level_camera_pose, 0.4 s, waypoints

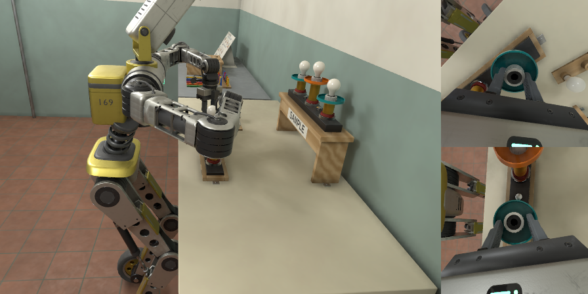R 17 502 1095, -19 87 46, 93 0 37, 51. L -19 507 1396, 0 100 0, 69 0 72, 38. Base. Camera 618, 3 43 90, 100 -7 0
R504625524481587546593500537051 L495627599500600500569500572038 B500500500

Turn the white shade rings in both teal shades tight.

R504626524482587546593500537051 L495627599500600500483500599057
